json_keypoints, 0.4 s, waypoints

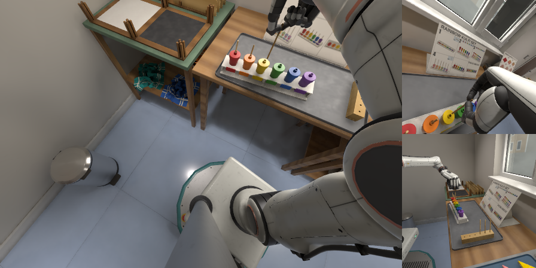R 538 301 218, 9 -5 -99, 88 -47 10, 0, tips 25 55 155, 26 78 157, 9 63 96, -14 59 85, -31 57 77. Base. Camera -16 193 550, 28 23 -93, 63 -78 0
{"arm": {"points": [527.5, 307.4, 337.4, 529.2, 305.9, 217.0, 546.7, 296.5, 219.1], "thumb": [24.6, 55.0, 154.9], "index": [26.1, 77.7, 156.8], "middle": [9.4, 62.8, 95.8], "ring": [-14.2, 59.0, 84.8], "little": [-30.7, 57.1, 77.1]}, "base": [0.0, 0.0, 0.000]}

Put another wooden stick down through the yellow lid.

{"arm": {"points": [527.7, 307.3, 326.0, 529.5, 305.9, 205.6, 547.0, 296.5, 207.6], "thumb": [25.1, 57.8, 154.0], "index": [26.6, 74.9, 155.5], "middle": [9.3, 62.0, 96.2], "ring": [-14.7, 58.7, 85.2], "little": [-30.1, 57.1, 77.1]}, "base": [-0.1, 0.1, 0.000]}
